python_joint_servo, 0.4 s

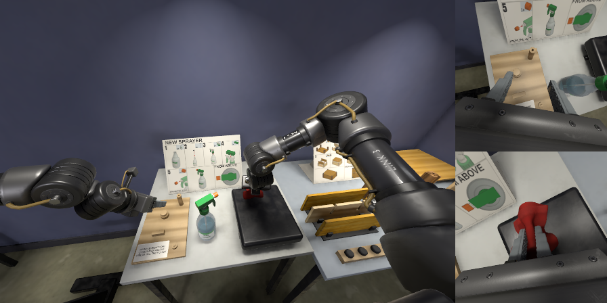R joints 104 23 -127 114 -66 -29 19, 564 -242 967, 48 -17 -86, -34 -94 0, 16. L joints 100 40 -108 125 -53 -29 -42, 539 166 1026, 51 -30 -81, -50 -87 0, 66. Torso joints 795. Base. Camera 136 -20 1507, 79 -18 -58, -23 -97 0
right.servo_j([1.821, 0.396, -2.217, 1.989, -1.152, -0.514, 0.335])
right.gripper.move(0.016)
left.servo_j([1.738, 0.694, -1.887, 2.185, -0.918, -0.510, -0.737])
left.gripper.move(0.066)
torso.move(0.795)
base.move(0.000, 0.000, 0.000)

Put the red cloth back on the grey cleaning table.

right.servo_j([1.740, 0.512, -2.155, 1.660, -0.971, -0.491, -0.153])
right.gripper.move(0.009)
left.servo_j([1.739, 0.696, -1.886, 2.185, -0.918, -0.508, -0.738])
